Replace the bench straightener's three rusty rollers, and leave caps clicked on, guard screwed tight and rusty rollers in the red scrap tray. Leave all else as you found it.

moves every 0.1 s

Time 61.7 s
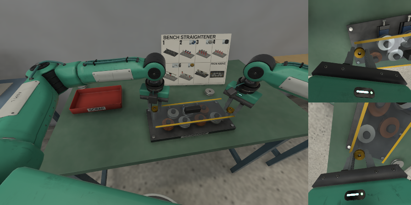C546 R585609339501600499427501569029e648555272 L498609339500600500600500494029e407564337

R498499499500442500500e499501502 L500499498499443500500
R498499499500444500500 L500499498500444500500
R498499499500443500500 L500499498500444500500
R498499499500443501500e498499501 L500499498500444500500e500500500
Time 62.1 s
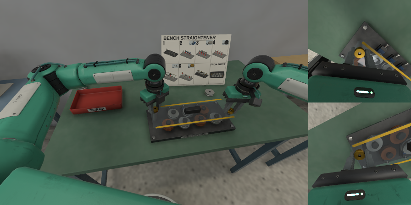C546 R585610339501600499400501492029e648557272 L498609339501600501572499570029e407566337

R498499498500443501500 L500499498499444500500
R498499498501455500500 L500499498499455500500
R499499499500478500500 L500499498500478500500
R499499499500494500500
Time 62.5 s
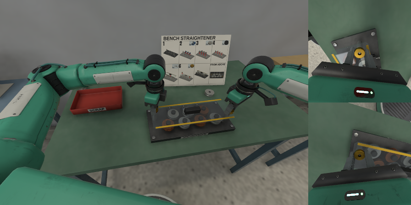C546 R584610339501600499417500445029e648557272 L498610339501600500528499596029e407567336

L500499498500500500500
hold
R499499499500500500514 L500499498500500500515
R499499499500500500513 L500499498500500500513
hold
